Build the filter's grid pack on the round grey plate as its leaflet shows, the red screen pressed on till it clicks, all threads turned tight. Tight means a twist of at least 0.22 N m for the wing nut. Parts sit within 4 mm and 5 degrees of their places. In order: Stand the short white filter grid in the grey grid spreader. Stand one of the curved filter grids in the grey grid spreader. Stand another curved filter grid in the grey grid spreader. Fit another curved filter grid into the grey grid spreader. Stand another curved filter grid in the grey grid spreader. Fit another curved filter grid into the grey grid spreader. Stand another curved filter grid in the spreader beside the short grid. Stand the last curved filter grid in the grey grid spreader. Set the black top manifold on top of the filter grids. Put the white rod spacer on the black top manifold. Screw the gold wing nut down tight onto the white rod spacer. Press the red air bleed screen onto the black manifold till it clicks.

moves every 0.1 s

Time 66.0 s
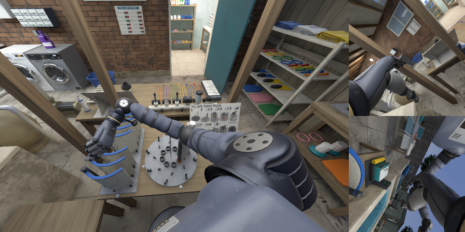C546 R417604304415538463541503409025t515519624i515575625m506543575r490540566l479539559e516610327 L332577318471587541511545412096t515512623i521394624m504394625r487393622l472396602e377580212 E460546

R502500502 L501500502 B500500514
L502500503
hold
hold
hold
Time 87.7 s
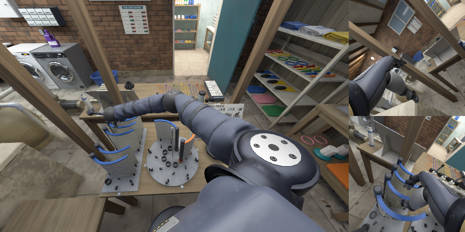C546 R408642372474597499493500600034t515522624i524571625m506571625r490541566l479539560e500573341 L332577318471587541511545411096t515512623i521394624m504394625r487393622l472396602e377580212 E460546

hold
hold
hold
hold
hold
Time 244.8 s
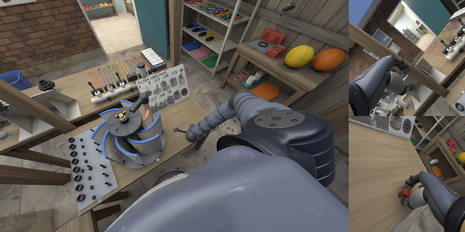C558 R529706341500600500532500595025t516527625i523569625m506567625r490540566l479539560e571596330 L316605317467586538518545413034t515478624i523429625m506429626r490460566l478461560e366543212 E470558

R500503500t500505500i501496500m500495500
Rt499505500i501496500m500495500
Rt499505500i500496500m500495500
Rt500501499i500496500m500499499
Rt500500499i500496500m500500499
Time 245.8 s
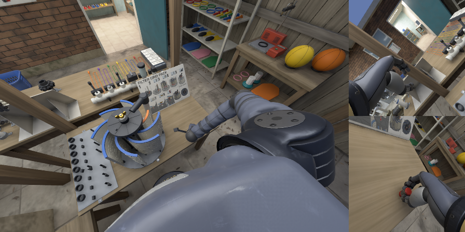C558 R529703341500600500532500595013t515534624i524562625m506562625r491540564l479539558e571596330 L316605317467586538518545413034t515478624i523429625m506429626r490460566l478461560e367543212 E470558

R497469499500498500500i498487495r500500497
R491463497500495500500m500485493l501501498e510481508
R479460495500489500500t503529488i497486495m500484493r499500497l500500498e504480510
R470460492500484500500t503532485i497484494m499482492l500500498e498483511
R465460491500482500500t504536482i497483493m499481490r500500497l500500498e495484511
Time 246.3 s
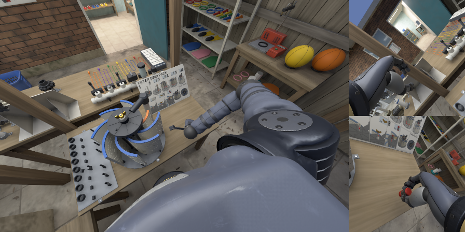C558 R519683338500600500514500599012t516534624i524561625m506562625r490540560l479540554e575586335 L316605317467586538518545413034t515478624i523429625m506429626r490460566l478461560e366543212 E470558

R464460491500481500500t504536481i497482493m499480490r500501497l500501498
R464460491500481500500l500501498
R464461491500481500500t504536482l500501498
R464460491500480500500e487482512
R463460491500480500500m496479489r500501499l500501499e484480513
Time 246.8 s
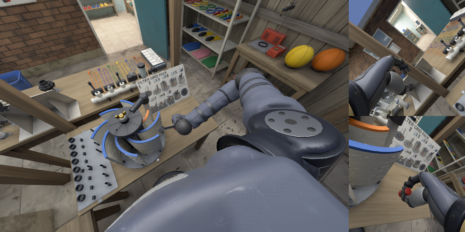C558 R500661334500600501478499598013t516534624i525561625m508562626r490541557l478541552e570578341 L316605317467586538518546413034t515478624i523429625m506429626r490460566l478461560e366543212 E470558

R463460490499481500500e484481512
R463460490499481500500e483480511
R464460491500481500500t502532483r499501499e481478511
R464460491500481500500t499525489i497487495m506484492l500500499
R464462491499480500500t498521491i497488496m506485493r500501499
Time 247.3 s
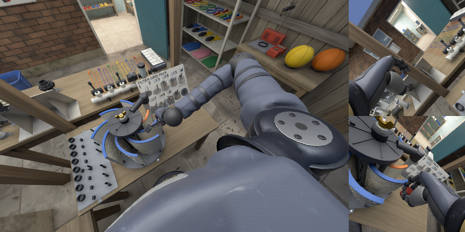C558 R482642329501600501448500586008t518538623i524560625m500561625r490542556l478542551e561567347 L316605317467586538518545413034t515478624i523429625m506429626r490460566l478461560e366543212 E470558

R464463491499480500500
R464466491500481500500m503483491e478475507
R464469491500481500500e475475505
R464472491500481501500t498523490i497488495m501481490e477478503
R464475491500481501500e478480502
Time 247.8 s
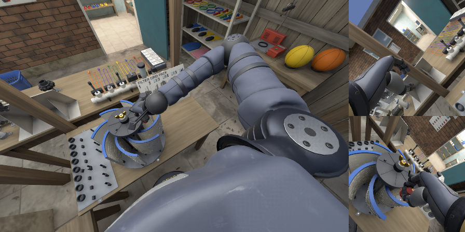C558 R461623323501600501419500558010t513536624i525558624m505565626r490543555l478542550e549554350 L316605317467586538518545413034t515478624i523429625m506429626r490460566l478461560e367543212 E470558

R464479491499481500500
R464482491499481500500t503522491i497492497
R464485491500481501500t504522491
R464488491500481501500
R464492491500481500500t504524490i497491497m501478489e472488496
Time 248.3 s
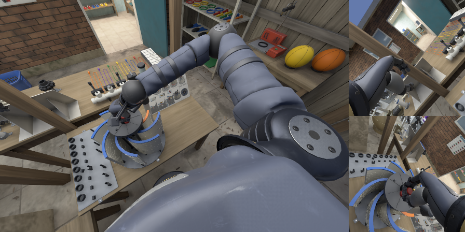C558 R441615318501600500403501526010t513536624i525558624m504565626r490543555l478542550e535547349 L316606317467586538518545413034t515478624i523429625m506429626r490460566l478461560e366543212 E470558

R465495491500481500500e472490495
R466499491500481500500t505527487i497489495m500477487e472496494
R468503492500483501500t506531485i496488495m498476487e473498493
R477510495500488501500t508533484i496488495m498474486e481504495
R488516498500493501500t509534483m495474486
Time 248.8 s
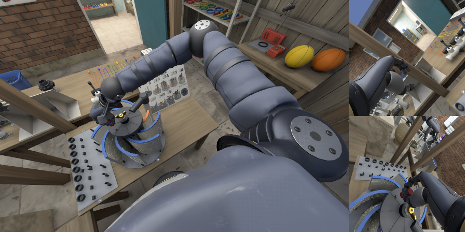C558 R425617314501600500400501497010t509535623i523555623m510565626r490543555l478542550e521544346 L316605317467586538518546413034t515478624i523429625m506429626r490460566l478461560e367543212 E470558

R497513499t512532485i498493497m493476488
Rt510525490i499497498m497479489
R501500500500500500500t508525490i499495498
Rt505525490m498480490
Rt501525489i499492497m500482491
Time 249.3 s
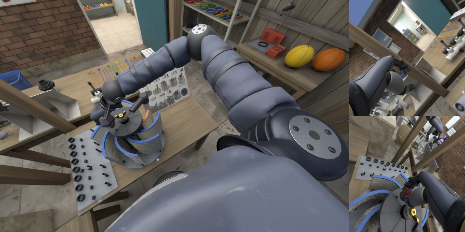C558 R425619314500600500400500496011t520534624i523559624m505562624r490543555l478542550e519546346 L316605317467586538518546413034t515478624i523429625m506429626r490460566l478461560e366543212 E470558

Rt498525490
R501501500t496525490
R503506499501500501500
R504511498502500502500
R504514497503500502500
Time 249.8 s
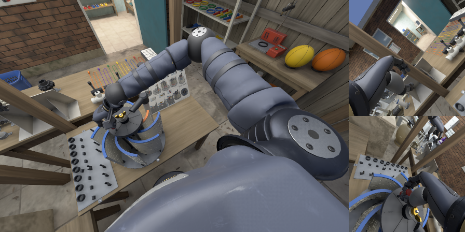C558 R426622314499600502400499496011t519534624i523558624m506561624r490543555l478542550e520548346 L316605317467586538518545413034t515478624i523429625m506429626r490460566l478461560e366543212 E470558

R503515497503500502500t495526489i498494498m500484492
R502513498
R501509499
R500504500
hold
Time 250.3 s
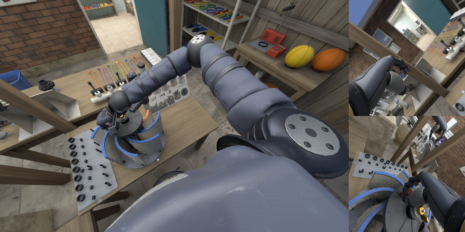C558 R426627313497600505400498496012t514534624i523558624m508564625r490543555l478542550e520553346 L316605317467586538518545413034t515478624i523429625m506429626r490460566l478461560e367543212 E470558

hold
hold
Rt503525490i500496499m497480491
hold
hold
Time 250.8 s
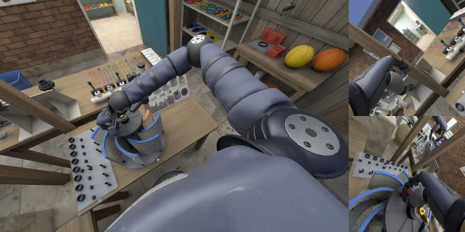C558 R426627313497600505400498496011t513534624i523557624m508565625r490543555l478542550e520553346 L316605317467586538518545413034t515478624i523429625m506429626r490460566l478461560e367543212 E470558

hold
R500504499t505531486i498492497m496476488l501500501
R500509499t506533485m496475487
R501511500t506533484
R501511501t508536482i498492497m493475486
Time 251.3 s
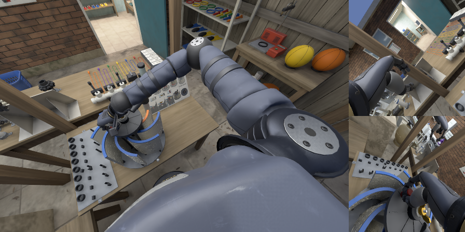C558 R426629313496600505400497496010t512535624i523556623m511564625r490543556l478542551e520555346 L316605317467586538518546413034t515478624i523429625m506429626r490460566l478461560e366543212 E470558

R501513501t509540478i498490495m494472484
R500515502t509544473i497484492m495475488
Rt509545471i498483491m498473487
R501512503i498486493
R502504506t503536475e499495500
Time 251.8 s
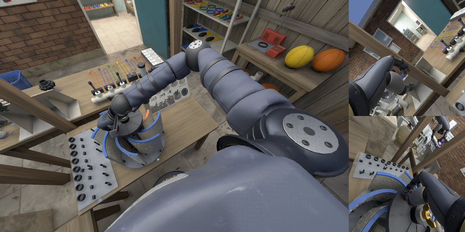C558 R425631312496600504400496495000t518547620i516555622m505557622r490543556l478542551e520557346 L316605317468586538519546413034t515478624i523429625m506429626r490460566l478461560e367543213 E470558

R506499507t504533477i503484493m499479490e501491501
R508495508e502493501 L504498503
R507493508t504532477i503481491m499479489e505495502
Rt503532477
Rt503532477i501478490m498476486
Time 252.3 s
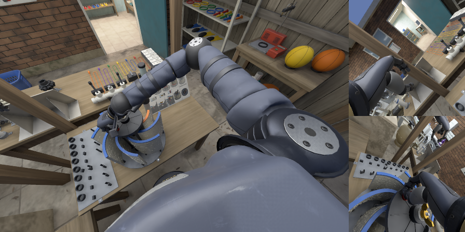C558 R426630312497600504400497495000t520551619i524557624m507559625r490543556l478542551e520555346 L316606317468586538519546413034t515478624i523429625m506429626r490460566l478461560e367543212 E470558

hold
Rm497475485
R505497507t503529479i496476489 L503498501
hold
Ri496475488
Rm497474484
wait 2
R505499507t502524483i496478490m498478486r500500501
Rt499503497i499492496m499493494r500499504l501498502
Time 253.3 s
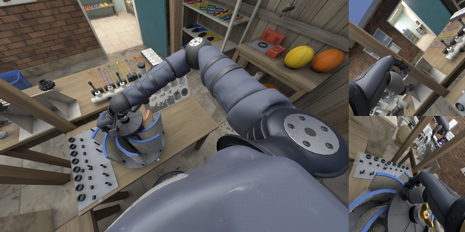C558 R426630312497600504400497495000t519555618i525558625m507558626r490543556l478542551e520555346 L316606317468586538519546413034t515478624i523429625m506429626r490460566l478461560e367543212 E470558

R506500507t496475506i499509500m500510499r500498508l500499505
Rt496464507i498516501m500516499r500498505l500498505
Rt495460506i500514501m500517500r500500502
Rt495469502i499508501m500510501r500500502l500500502
Rt499492500i499503500m500502500l500500502
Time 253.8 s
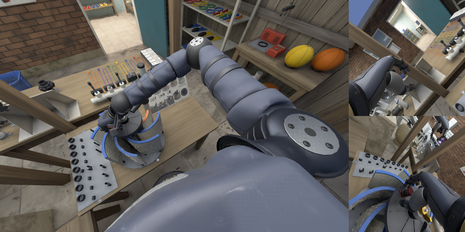C558 R426630313497600504400497496044t515516624i524573625m506576625r490541562l478539557e519554345 L316605317467586538518545413034t515478624i523429625m506429626r490460566l478461560e366543211 E470558

Rt500503500m500499500 L498501498
R498499498r500500502l500500502 L499500497
Rt500504500 L500499499500499500500
Rl501500501 L501499501
Rr500499501 L502500502
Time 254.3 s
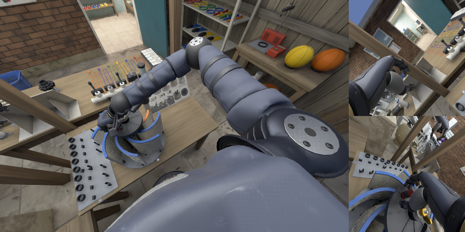C558 R426629313497600505400498496041t515519624i524574625m506575625r490541565l478540559e519554346 L316605317467586538519546413034t515478624i523429625m506429626r490460566l478461560e367542212 E470558

hold
hold
R500491499t500491500i500510500m500509500
R502481500
R507470502501500501500
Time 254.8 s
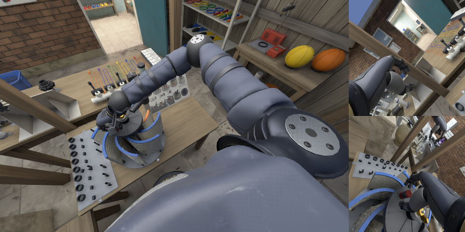C558 R426626313497600505400498496054t515513624i524582625m506582625r490540566l479539559e520552346 L316606317467586538519545413034t515478624i523429625m506429626r490460566l478461560e367542212 E470558

R515466505501500503500m500503500
R530474510502500507500e540488509
R544485515503500510500 L501499500
R551491518504500511500
R552492518504500511500
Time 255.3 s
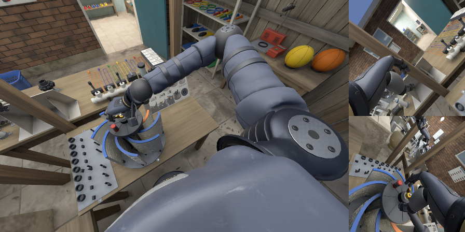C558 R443614319484598510401484496059t515510624i524584625m506584625r490540566l479539559e545549350 L316605317467587538519545413034t515478624i523429625m506429626r490460566l478461560e367542212 E470558

R551492517504500511500
R549492516505500511500
R547493516504500510500e569504478
R544494515504500509500e563500474
R534495512503500507500
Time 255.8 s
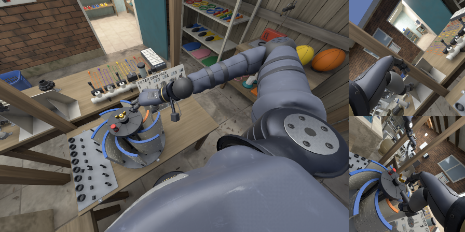C558 R468609329464592518407465494059t515510624i524584625m506584625r490540566l479539559e583553341 L316605317467586538519545413034t515478624i523429625m506429626r490460566l478461560e367542212 E470558

R523497508502500505500
R510498505
R502500501
hold
hold
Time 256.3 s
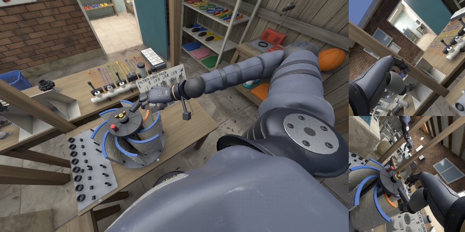C558 R474608331460590519408461493059t515510624i524584625m506584625r490540566l479539559e592553336 L316605317467587538519545413034t515478624i523429625m506429626r490460566l478461560e367542212 E470558

hold
hold
hold
R500500501
R501500502
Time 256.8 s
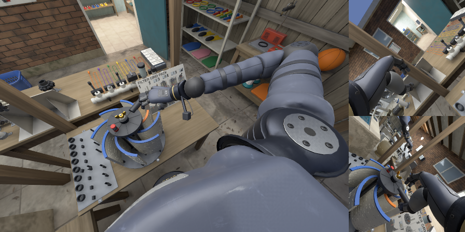C558 R474608331460590519408461493059t515510624i524584625m506584625r490540566l479539559e591553336 L316605317467586538519545413034t515478624i523429625m506429626r490460566l478461560e366542212 E470558

hold
hold
hold
R500500500
hold
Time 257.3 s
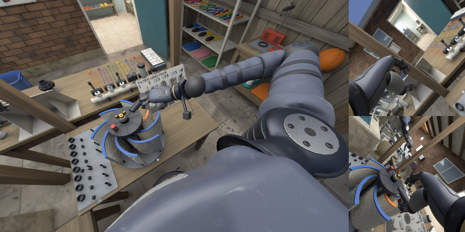C558 R474608331460590519408461493059t515510624i524584625m506584625r490540566l479539559e592553336 L316605317467586538519545413034t515478624i523429625m506429626r490460566l478461560e366542212 E470558

hold
hold
hold
hold
hold
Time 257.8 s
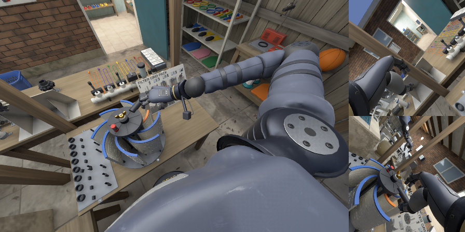C558 R474608331461590519408461493059t515510624i524584625m506584625r490540566l479539559e592553336 L316605317467586538519545413034t515478624i523429625m506429626r490460566l478461560e367542212 E470558

done
